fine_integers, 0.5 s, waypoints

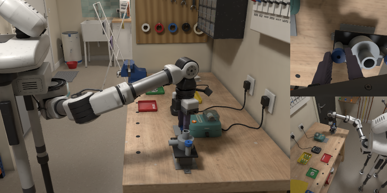R 733 -298 121, 0 0 -100, 17 -98 0, 24. Base. Camera 424 -1111 597, 18 91 -38, 98 -20 -1
73328,-29792,12059,-31272,-2720,-26,2441,0,0,0

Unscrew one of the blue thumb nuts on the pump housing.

73347,-29870,12070,-24235,-20077,-141,1459,-5,-3,-4
